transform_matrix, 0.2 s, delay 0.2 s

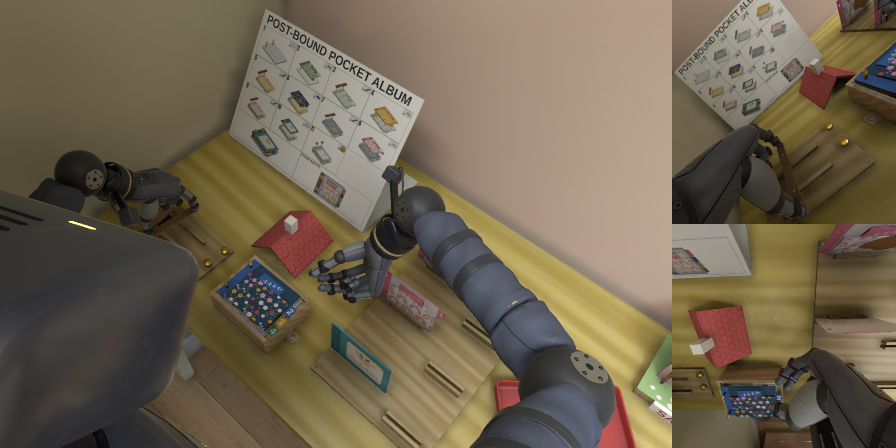R 482 46 106, -53 76 -38, 19 -34 -92, 20, tips 15 29 124, 24 64 125, 6 64 125, -10 40 66, -21 39 60. L 488 368 59, 0 0 -100, -93 36 0, 57, tips 14 2 125, 15 -95 126, 7 -45 63, -10 -42 56, -22 -42 51. Base. Camera 61 -177 896, 54 26 -80, 45 -89 2
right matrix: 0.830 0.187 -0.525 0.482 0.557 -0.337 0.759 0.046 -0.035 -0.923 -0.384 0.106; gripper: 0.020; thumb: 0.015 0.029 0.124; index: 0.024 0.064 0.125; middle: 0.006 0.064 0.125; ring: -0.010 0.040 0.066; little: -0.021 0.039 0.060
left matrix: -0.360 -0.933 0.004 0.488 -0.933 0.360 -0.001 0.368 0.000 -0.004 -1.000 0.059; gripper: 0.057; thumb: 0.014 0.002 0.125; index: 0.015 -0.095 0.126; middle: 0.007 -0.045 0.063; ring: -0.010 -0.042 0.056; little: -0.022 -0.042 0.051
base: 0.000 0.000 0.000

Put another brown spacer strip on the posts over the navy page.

right matrix: 0.770 0.440 -0.462 0.490 0.625 -0.374 0.685 0.002 0.129 -0.816 -0.563 0.124; ring: -0.010 0.041 0.066
left matrix: -0.336 -0.942 0.000 0.473 -0.942 0.336 -0.003 0.313 0.003 -0.001 -1.000 0.071; gripper: 0.042; thumb: 0.015 -0.013 0.126; index: 0.015 -0.081 0.127; little: -0.021 -0.042 0.051
